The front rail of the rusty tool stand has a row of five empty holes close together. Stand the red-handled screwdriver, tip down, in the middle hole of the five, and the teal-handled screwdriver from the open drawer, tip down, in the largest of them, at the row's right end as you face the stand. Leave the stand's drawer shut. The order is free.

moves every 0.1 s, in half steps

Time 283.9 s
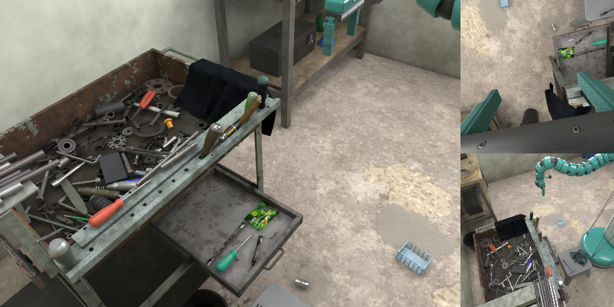C544 R559621471500600500435500424110e582563421

R501498496500500500460
R491498494499502502460
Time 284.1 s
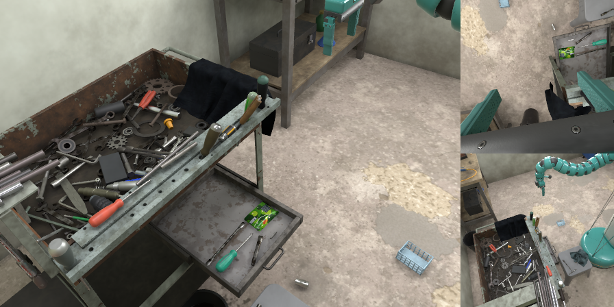C544 R559621471500600500435500424110e582563421

R478498490499504502460
R453496482498510506500
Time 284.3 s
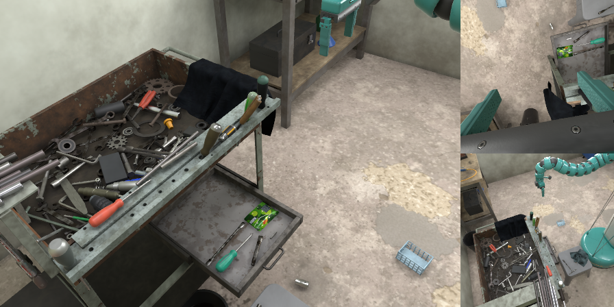C544 R556621470499600499434499425110e581563421

R427494471496516509500
R409490460493522511500e469498498
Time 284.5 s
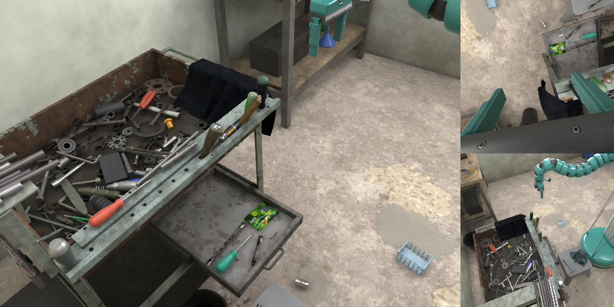C544 R547621466495600497429495430085e578563421

R403486454493524511469e469492498
R400480449493524513500e469490494
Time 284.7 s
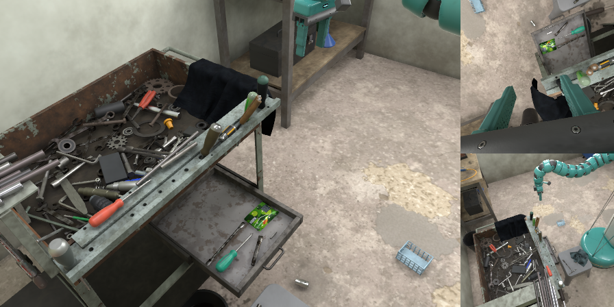C544 R537619462491600495423490437064e574563420

R403476444491524512500e467490491
R406472440489526512500e465490491
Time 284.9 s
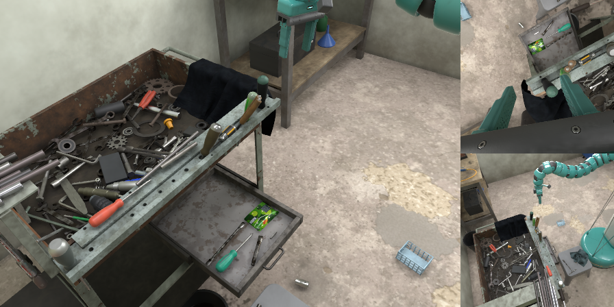C544 R526617455487599492418485445064e571561419

R409468439489526512500e473482493
R411464437489526512500e473480491
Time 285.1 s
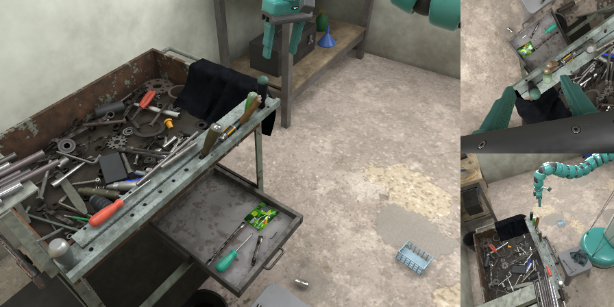C544 R517613449482598490414479454064e567560418

R414462434487524511500e472482489
R414462432487524511500e476478490
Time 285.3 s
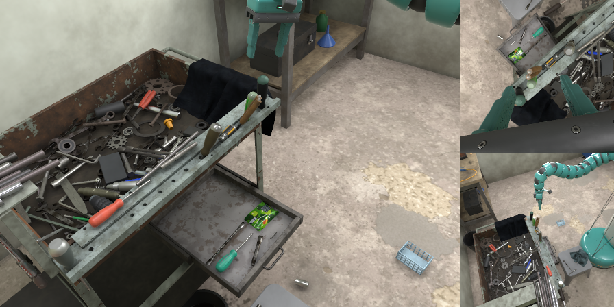C544 R508609443478597487411474463064e564557416

R415460430487524511500e471482486
R419458431487526511500e470484482
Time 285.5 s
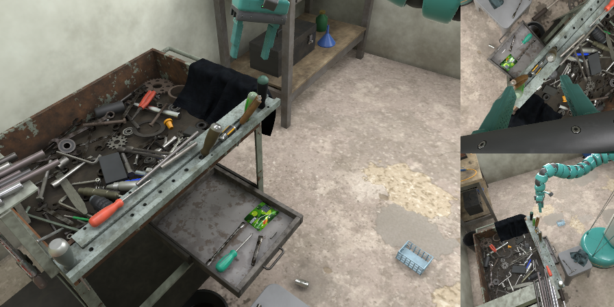C544 R501607437474595485409471470064e561555415

R417458431487526511500e473478487
R419458429485524510500e471480484
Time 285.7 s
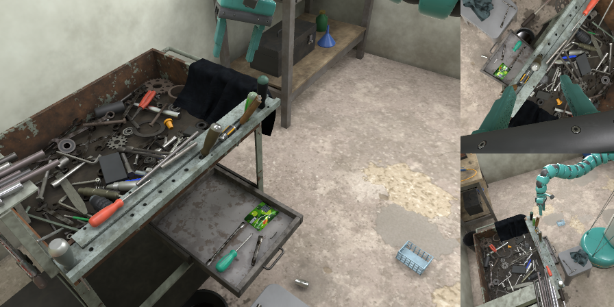C544 R492602430469594483408466480064e558553413

R421456432485526510500e464486480
R418454433487526511500
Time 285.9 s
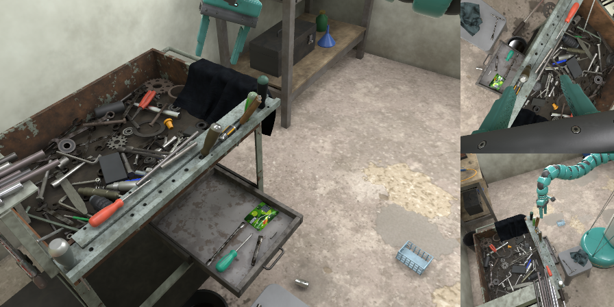C544 R481597421463591480408461494064e554551410

R419454431487526509500
R421456432487526509500
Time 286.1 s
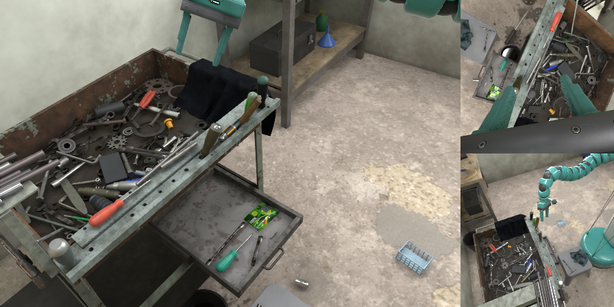C544 R473592414459589480409459505064e549549407

R421456432485524510500
R419454429484524512500
